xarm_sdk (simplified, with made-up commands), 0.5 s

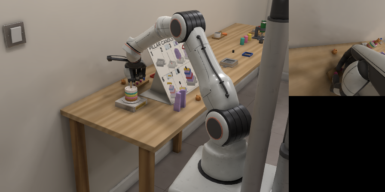R 672 -410 19, -1 0 -100, 49 -87 0, 6, tips 24 47 155, 25 87 156, 9 62 106, -14 57 94, -30 56 85. Base. Camera -162 971 744, 43 -79 -43, -88 -48 0
arm.set_servo_cartesian([672.4, -410.4, 19.1, -179.7, 0.4, 29.6])
arm.set_gripper_position(39)
arm.move_thumb(24.5, 47.1, 154.7)
arm.move_index(25.2, 87.0, 156.5)
arm.move_middle(9.0, 62.1, 105.6)
arm.move_ring(-13.9, 56.8, 94.0)
arm.move_little(-30.4, 55.6, 84.7)
base.move(0.0, 0.0, 0.0)

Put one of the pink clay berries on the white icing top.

arm.set_servo_cartesian([673.5, -410.3, 19.8, -179.7, 0.4, 29.6])
arm.set_gripper_position(0)
arm.move_thumb(24.5, 54.8, 154.7)
arm.move_index(26.5, 77.8, 156.7)
arm.move_middle(8.9, 62.3, 105.9)
arm.move_ring(-13.7, 56.7, 94.1)
arm.move_little(-30.1, 55.7, 84.7)
